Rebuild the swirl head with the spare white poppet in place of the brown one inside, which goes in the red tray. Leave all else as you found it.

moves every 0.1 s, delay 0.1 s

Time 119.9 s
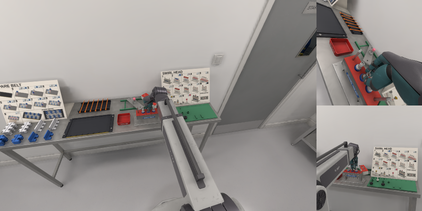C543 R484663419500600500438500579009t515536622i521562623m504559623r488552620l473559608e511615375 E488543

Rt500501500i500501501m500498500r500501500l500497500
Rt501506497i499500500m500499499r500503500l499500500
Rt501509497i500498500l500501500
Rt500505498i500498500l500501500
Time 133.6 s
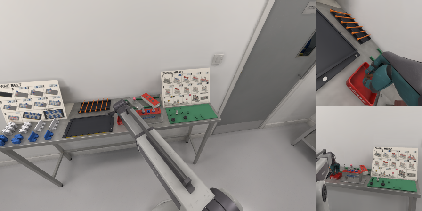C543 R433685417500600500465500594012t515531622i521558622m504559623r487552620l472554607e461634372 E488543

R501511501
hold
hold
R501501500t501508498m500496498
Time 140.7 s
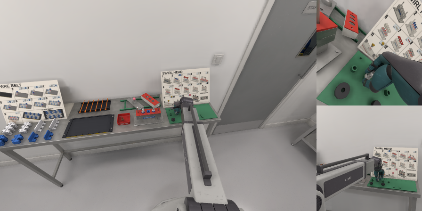C543 R538687434500600500482500598013t516532622i521559622m504561623r487555620l472558608e546635382 E488543

R500495500t500507498m500497499
R501490501i500496499
R501486501
R500480501
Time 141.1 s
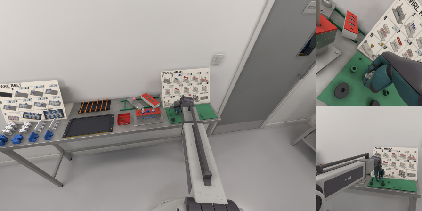C544 R538685434500600500482500598013t515532622i521559622m504561623r487554620l472556607e546632382 E488543

R499472500500499500500
R496466500500498500500
R491464498500497500500
R482463495500494500500
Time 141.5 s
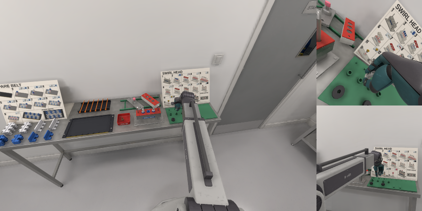C543 R537673433500600500481500598013t515532622i521559622m504561623r487554620l472556607e545621382 E488543

R472462492500491500500
R465463491500489500500
R462464490499487501500
R459469490499487501500
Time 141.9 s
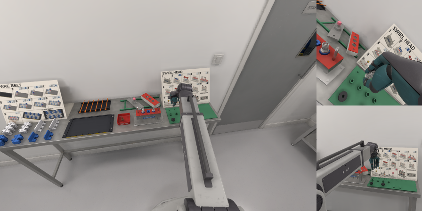C543 R525657430501600501468500595013t515532622i521559622m504561623r487554620l472556607e537609379 E488543

R455475489500487501500
R452483489500488501500
R450491490500489500500
R448498490499489500500
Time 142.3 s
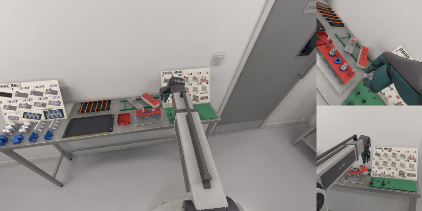C543 R506647425500600501452500587013t515532622i521559622m504561623r487554620l472556607e524602377 E488543

R448500490499489501500
R456505492500491501500
R469514494500493501500
R482523497
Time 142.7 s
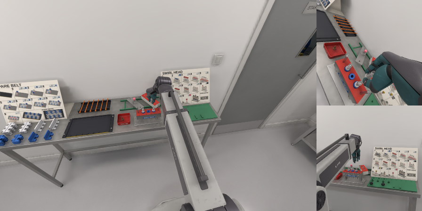C543 R486648420501600500440500580013t515532622i521559622m504561623r487554620l472556607e512604376 E488543

R493527499
R499527500
R501524501
R501518501
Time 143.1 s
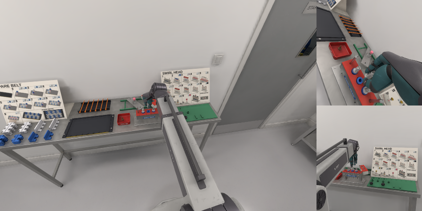C543 R483659419500600500438500579013t515532622i521559622m504561623r487554620l472556607e510613376 E488543

hold
R501502500m500495498
hold
hold
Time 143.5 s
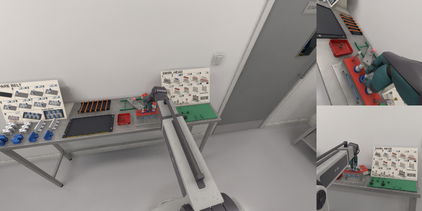C543 R483663419500600500438500579011t515533621i521557622m504561623r487554620l472556607e510615376 E488543

R501500501
hold
R502500501
hold
R501500501
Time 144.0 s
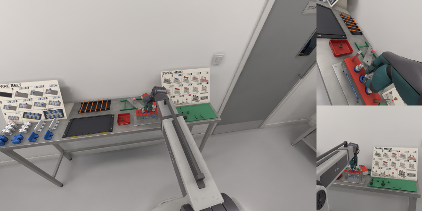C543 R483663419500600500438500579011t515533621i521557622m504561623r487554620l472556607e511615376 E488543

hold
Rt499505499
hold
R501502500
R500505500500499500500
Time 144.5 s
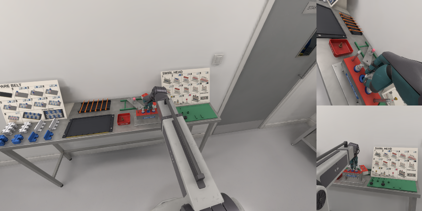C543 R483663420500600500438500579012t515532622i521557621m504561623r487554620l472556607e511615376 E488543

R500506500
R500506501
R501506501
R501507500
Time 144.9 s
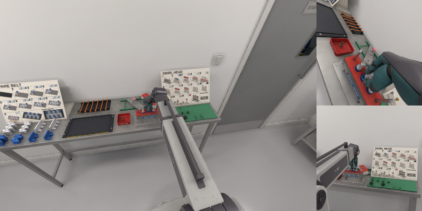C543 R483665419500600500437500578012t515532622i521557621m504561623r487554620l472556607e510617376 E488543

R501507500
R501506501
hold
R501502501
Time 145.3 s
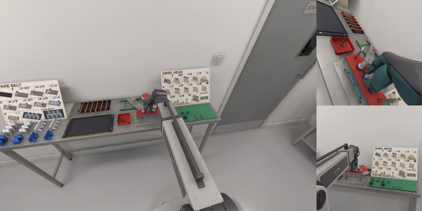C543 R483667419500600500438500578011t515532622i521557621m504560623r487554620l472556607e511619376 E488543

hold
hold
Ri500499500m500497499
Rt500502500i500499500m500499500
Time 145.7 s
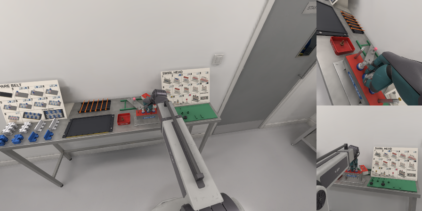C543 R483667419500600500438500578011t515532622i521557621m504560623r487554620l472556607e511619376 E488543

Rt500499500i500501500m500501500
Rr500501500l500501500
Rt500499500i500501500m500501500r500502500l500502500
Rt500499500i500502500m500502500r500502500
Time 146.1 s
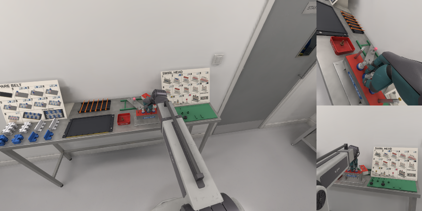C543 R483668419500600500438500578014t515531622i521558622m504561623r487554620l472556607e511619376 E488543

Rt500497500i500504500m500504500r500504500l500504500
Rt500492500i500510501m500509500r500508500l500506500
Ri500515501m500510500r500508499l500509500
Rt500496500i500513501m500506500r500509499l501510500
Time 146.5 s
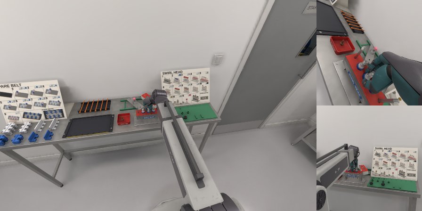C543 R483668419500600500438500578026t515526622i521565622m504568623r487561620l472562608e511619376 E488543

Ri500505500m500501500r500509500l500510500
Ri500499500
R500498500i500496500
R500492501
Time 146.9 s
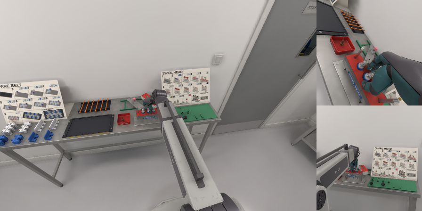C543 R483668419500600500438500578033t515524622i521572623m504571623r487571619l472573608e511619376 E488543

R501485501i500499500r500501500
R501481501
R501479501t500499500i500502500m500502500r500502500l500502500
R500476501t500495500i500505500m500505500r500505500l500505499
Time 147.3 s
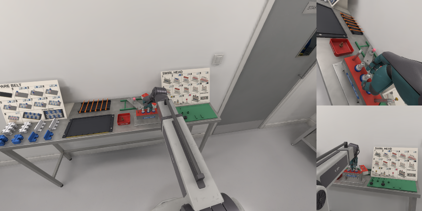C543 R483661419500600500438500578033t515524622i521571623m504571623r487572619l472573608e511613376 E488543

R500475501t500492500i500508500m500508500r500508500l500508499
R501475501t500489500i500510500m500510500r500510500l500510498
R501479501t500491500i500509500m500509500r500509500l500509498
R501487501t500494500
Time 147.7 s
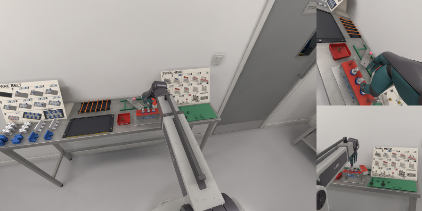C543 R483651419500600500438500578052t515514622i521581623m504581623r487581620l472583606e511605376 E488543

hold
hold
hold
Rt500499500i500501500
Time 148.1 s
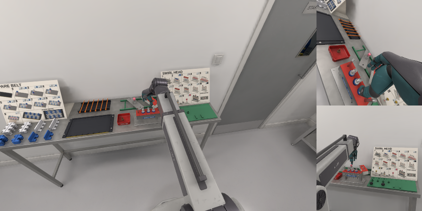C543 R483649419500600500438500578060t515510622i521585623m504585623r487585620l472587605e510604376 E488543

Rt500495500i500506499m501504500r500495499l500499500
Rt500488500i501512498m501510500r501477495l502485502
Rt500483500i502516497m502516500r502459480l505465495
Rt500485500i502513497m502516500r503456466l508454478
Rr503472470l507464469
